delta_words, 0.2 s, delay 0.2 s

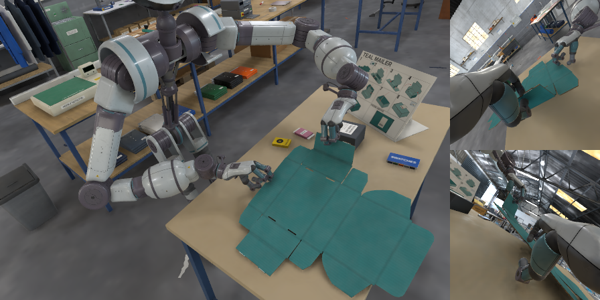R 24 819 830, 66 71 -25, 65 -71 -27, 31, tips 24 23 135, 24 94 136, 9 55 93. L 282 687 860, -4 97 -26, 63 23 74, 0, tips 26 -47 133, 29 -66 134, 9 -56 79. Base. Camera 1673, -10 60 80, 99 17 0

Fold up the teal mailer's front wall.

R right 0 tipaway 0t500500499i500500500m500500500 L left 1 up 3 tipaway 0t503488494i502511493m500499500 B500500500
